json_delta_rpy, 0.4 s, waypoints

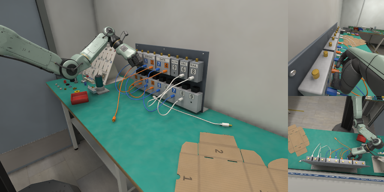R 714 340 930, 47 14 -87, 29 -96 0, 7, tips 19 38 128, 24 75 131, 8 53 78, -14 51 69. Base. Camera 516 -690 1194, 19 89 -41, 97 -23 -5

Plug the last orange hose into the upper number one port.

{"arm": {"position": {"x": -9.7, "y": -2.5, "z": 9.0}, "rotation": {"roll": -0.2, "pitch": 0.0, "yaw": 0.1}, "grip": 0.14, "thumb": {"thumb_x": 3.9, "thumb_y": -8.8, "thumb_z": 1.4}, "index": {"index_x": -0.9, "index_y": 2.7, "index_z": 0.1}, "middle": {"middle_x": -0.6, "middle_y": -0.7, "middle_z": 11.0}, "ring": {"ring_x": 0.0, "ring_y": -2.2, "ring_z": 10.0}}}
